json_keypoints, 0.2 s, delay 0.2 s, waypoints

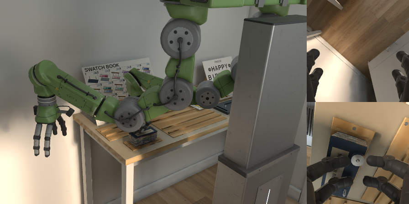R 438 113 51, 2 -7 -100, 93 37 0, 23, tips 18 -18 130, 18 21 130, -18 15 130, -18 -16 130. L 381 510 144, 0 0 -100, -72 69 0, 126, tips 18 72 147, 18 -72 147, -18 -71 147, -18 71 147. Base. Camera -583 791 711, 74 -55 -39, -59 -81 4
{"right": {"points": [435.5, 120.6, 171.1, 418.2, 104.7, 51.5, 458.2, 120.7, 51.3], "thumb": [18.2, -18.5, 130.4], "index": [18.4, 20.6, 130.4], "middle": [-18.4, 15.3, 130.3], "ring": [-18.4, -15.6, 130.1]}, "left": {"points": [381.1, 510.2, 263.8, 328.3, 560.1, 143.6, 434.0, 459.3, 144.1], "thumb": [18.4, 71.7, 146.6], "index": [18.4, -71.8, 146.8], "middle": [-18.4, -71.1, 146.7], "ring": [-18.4, 71.3, 146.9]}, "base": [0.0, 0.0, 0.000]}

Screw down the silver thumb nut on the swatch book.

{"right": {"points": [438.5, 122.2, 179.6, 430.3, 102.7, 59.9, 458.6, 129.4, 60.0], "thumb": [18.2, -18.1, 130.4], "index": [18.4, 17.5, 130.4], "middle": [-18.4, 16.0, 129.8], "ring": [-18.4, -16.1, 130.3]}, "left": {"points": [381.5, 509.9, 264.0, 328.9, 560.3, 143.9, 433.7, 458.4, 144.1], "thumb": [18.4, 71.7, 146.7], "index": [18.4, -71.7, 146.9], "middle": [-18.4, -70.8, 146.8], "ring": [-18.4, 71.2, 147.0]}, "base": [0.0, -0.3, 0.000]}
